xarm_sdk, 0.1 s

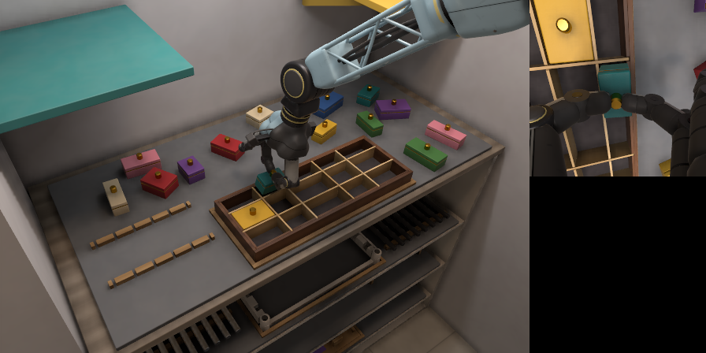R 789 -6 95, 24 8 -97, 89 -42 19, 9, tips 0 -19 157, 30 103 173, 0 13 159, -30 95 176. Camera 316 611 793, 46 -58 -67, -78 -63 0
arm.set_servo_cartesian([789.2, -6.1, 95.1, 169.2, -9.9, 66.4])
arm.set_gripper_position(48)
arm.move_thumb(0.0, -18.8, 156.9)
arm.move_index(30.3, 102.9, 173.5)
arm.move_middle(0.0, 13.0, 159.4)
arm.move_ring(-30.3, 95.1, 176.0)

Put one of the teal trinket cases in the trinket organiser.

arm.set_servo_cartesian([789.7, -6.0, 87.2, 172.2, -7.7, 65.9])
arm.set_gripper_position(0)
arm.move_thumb(0.0, -9.0, 151.9)
arm.move_index(30.3, 108.5, 169.8)
arm.move_middle(0.0, -4.2, 149.4)
arm.move_ring(-30.3, 94.7, 176.1)
